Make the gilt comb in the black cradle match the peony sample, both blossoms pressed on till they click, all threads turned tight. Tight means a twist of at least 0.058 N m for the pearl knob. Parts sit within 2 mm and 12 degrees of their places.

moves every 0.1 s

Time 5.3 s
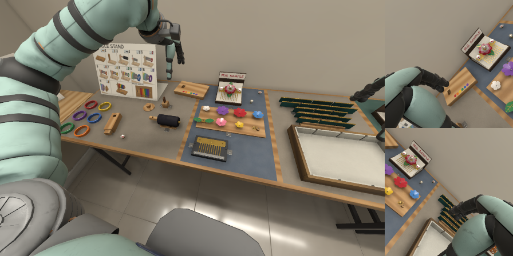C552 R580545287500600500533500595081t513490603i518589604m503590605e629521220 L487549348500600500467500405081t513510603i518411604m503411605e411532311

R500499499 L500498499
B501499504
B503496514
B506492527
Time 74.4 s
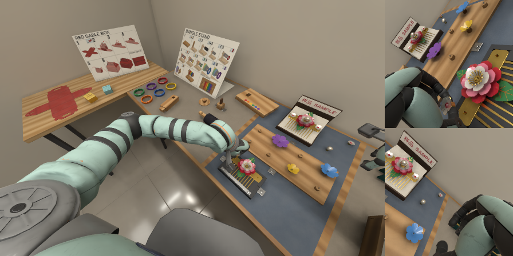C552 R606580280500600500586500551016t514519590i514559592m505537562e627515208 L539617303500600500408500460002t515473591i515452591m505463555e446579314

L499504499
hold
hold
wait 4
L498499500
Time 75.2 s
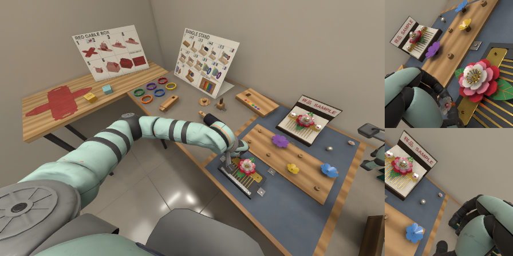C552 R607580280500600500586500551016t514519590i514559592m505537562e627515208 L539618304500600500408500460002t515473591i515452591m505463555e446580314

hold
L499498500
hold
hold
L498501499504499501500
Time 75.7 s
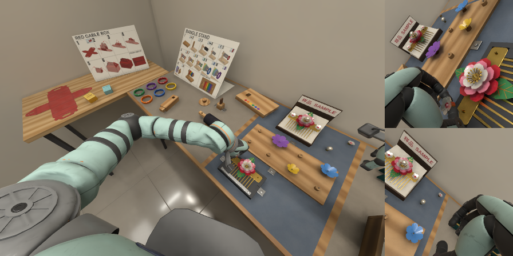C552 R607580280500600500586500551016t514519590i514559592m505537562e627515208 L539618304500600501408500460002t515473591i515452591m505463555e446580314

L498503498508498502500
L498505497512498502500
L498506497513499502500
L499506498509499502500
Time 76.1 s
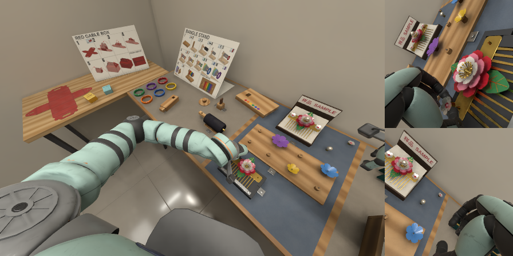C552 R606580280500600500586500551016t514519590i514559592m505537562e627515208 L539621304496598517409504458002t515473591i515452591m505463555e449582313

L499505499504499501500
L499505499
L499504499
hold
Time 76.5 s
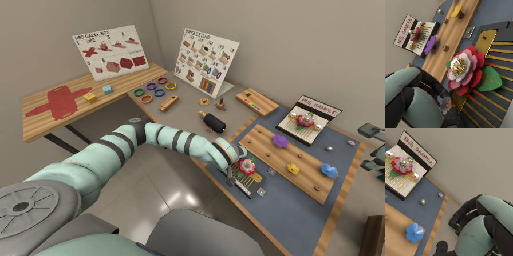C552 R607580280500600500586500551016t514519590i514559592m505537562e627515208 L539623304496598519409504458002t515473590i515452591m505463555e449584312

hold
hold
Lt500498499i500501500
Lt501500500i500501500
Lt500501500i500499500
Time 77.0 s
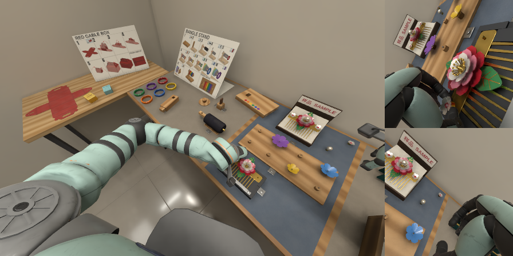C552 R607580280500600500586500551016t514519590i514559592m505537562e627515208 L539623304496598519409504458003t514473590i515452592m505463555e449584312

Lt500502500i500498500
Lt500503500i500497500
Lt500504501i500497500
Lt499508500i498490500m500500503
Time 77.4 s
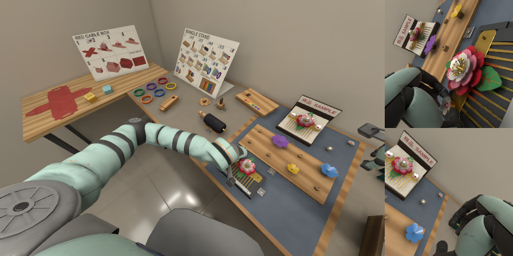C552 R607580280500600500586500551016t514519590i514559592m505537562e627515208 L539623304496598519409504458006t515475590i515450591m505463555e449584312

Lt499509500i498489500m500500505
Lt499508500i499493500
Lt500503500i500498500m500500504
L499496500t500499500i500501500m500500503
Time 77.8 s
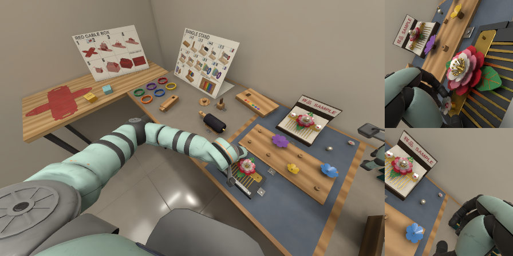C552 R607580280500600500586500551016t514519590i514559592m505537562e627515208 L539623304496598519409504458019t514483590i514440591m505463560e449584312

L499493500t500499500
L499488500499500499500t500497500i500503499m500500498
L499484500496500499500t500497500i500503499
L498484500492500498500t500499500i500501500m500500501
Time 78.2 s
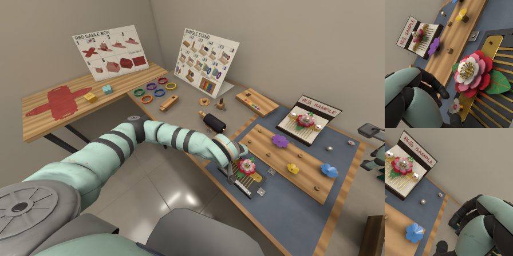C552 R606580280500600500586500551016t514519590i514559592m505537562e627515208 L539619304496599516409504458015t514481590i514443591m505463560e449582313

L498486500489500498500t500498500i500502500m500500501
L498489501489500498500i500498501m500500502
L499491501492500498500
L499494500496500499500
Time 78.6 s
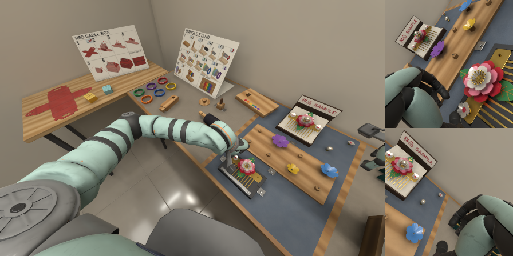C552 R607580280500600500586500551016t514519590i514559592m505537562e627515208 L538615304499600502410500457014t514479590i514443592m505463562e446579314

L499497499498500499500
hold
hold
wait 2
L499499499t501495500i500505500
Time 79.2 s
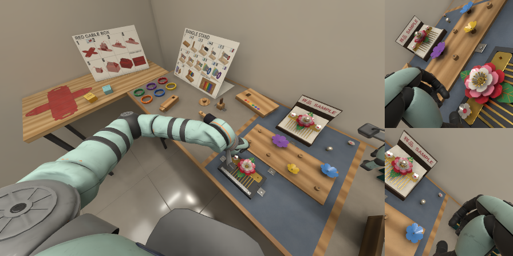C552 R607580280500600500586500551016t514519590i514559592m505537562e627515208 L538614304500600500410500457014t514479590i514442592m505463562e446579314

L499500499
L499502499i501505500
L499504499i501505500
L499505499i501505500
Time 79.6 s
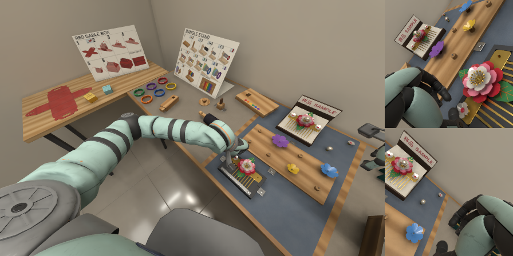C552 R607580280500600500586500551016t514519590i514559592m505537562e627515208 L539616304500600500410500457006t515474590i515448592m505463562e446579314

L499506499t500499500i500505500
L499507500t500498500i500505500
L499506500t500497500i500505500
L499506499t500497500i501505500
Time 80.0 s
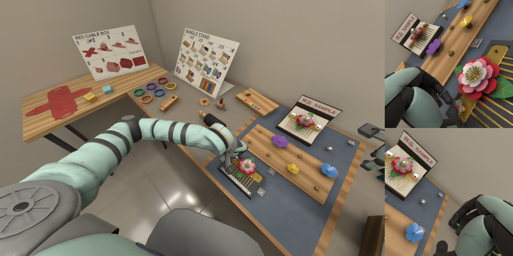C552 R607580280500600500586500551016t514519590i514559592m505537562e627515208 L539619304500600500410500457002t515472590i515453592m505463562e445581313

L499506499t500496500i501505499
L499505499t500496500
L498506500t500496500i499500500
L498507500t500501501i500499501
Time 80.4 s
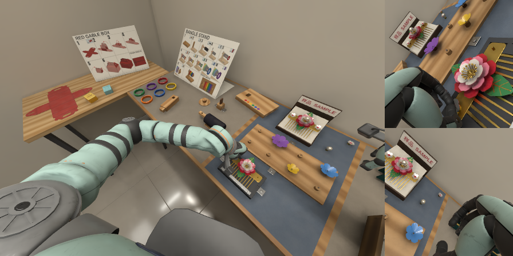C552 R607580280500600500586500551016t514519590i514559592m505537562e628515209 L539621304501600500410501457000t514468589i516457590m505463562e445583313

L499508500t500498499i500503499m500500499
L499509500m500500498
hold
Lm500500498
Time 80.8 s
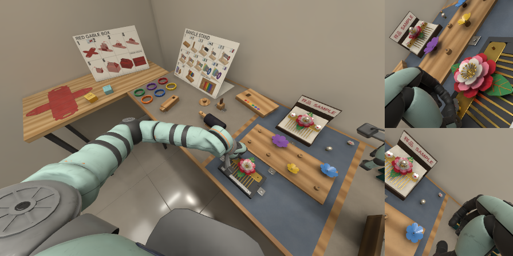C552 R607580280500600500586500551016t514519590i514559592m505537562e628515209 L539622304501600500410501457000t514469588i516458589m506463561e446583313

L498506500
L498502499
L498496499
L498489499t501497500i501503500m500500499e501490505
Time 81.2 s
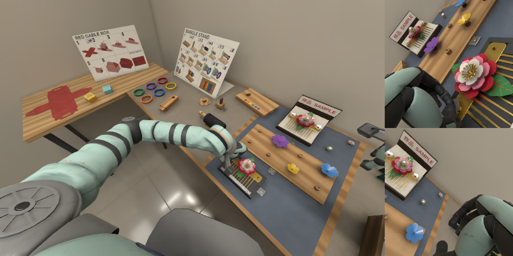C552 R607580280500600500586500551016t514519590i514559592m505537562e627515208 L539621303500600500410500457000t514468589i516459590m506463560e445583312

L498482500t501496499i501504499e502486507
L499482499t501494498i501505497m500500499e502489505
L499486498t501493498i500505497m500500499
L499492499t501493497i500506496m500500499
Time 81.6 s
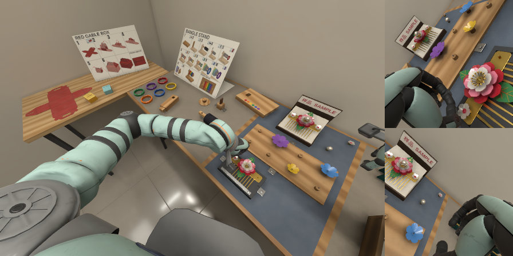C552 R606580280500600500586500551016t514519590i514559592m505537562e627515208 L538614303500600500410500457000t514467590i517459590m506463558e446578315

Lt501492496m500500499
Lt501492496i500507496m500500499
R500499500 L499497499t501493497i500506497m500500497
R504501502500501500500 L499492499t501499499i500501499
R510503506500503500500 L497486500i500500499
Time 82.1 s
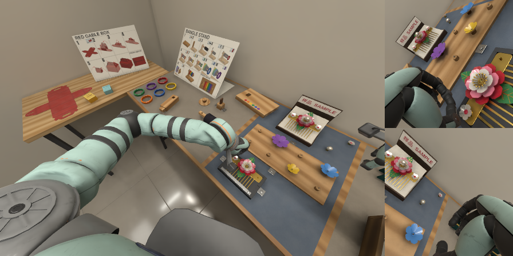C552 R608580280500600500586500551016t514519590i514559592m505537562e627515208 L539613303500600500410500457000t514467590i517459591m506463556e446577315

R520508514500505500500 L490478502
R530513520500507500500 L481473506500499500500t500499499m500500501
R537516524500508499500 L468476511
R540517526501508499500 L457480514500499500500m500500502
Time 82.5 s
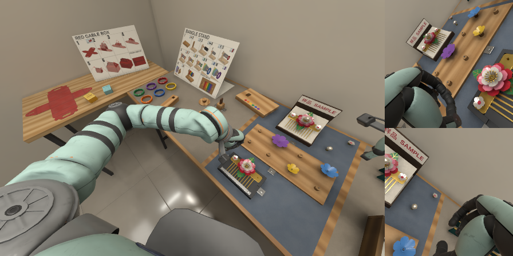C552 R620586289500600499591501542016t514519590i514559592m505537562e628517214 L530603306500600500410500456000t514468590i517458591m506463556e438570317

R541517527501509499500 L452482515500498500500i500501500
R541517527501510499500 L451483515
R541518527501509499500 L451483515500499501500
R542518527501509499500 L452484515499498501500
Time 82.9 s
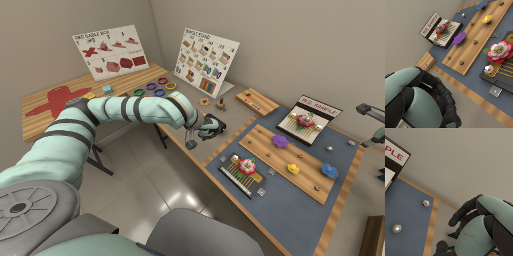C552 R639594301500600499596501529016t514519590i514559592m505537562e628521225 L510596313501600501411501454000t514468590i517458591m506463557e416561313

R542518527501509499500 L452483516
R542518526501509499500 L452483516500499500500t501498500
R539520525501508499500 L452483515500498500500
R534522522501507499500 L452483516
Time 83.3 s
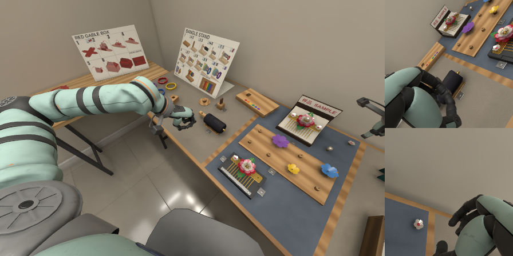C552 R657603312499600499599501516016t514519590i514559592m505537562e625530239 L489589320501600500412501452000t515467590i517458591m506463557e395548300

R523526515501505499500 L452483516500498501500
R513529508501503499500 L453483515t500498499
R506528503501502499500 L454483514500498500500
R502525501 L456484514
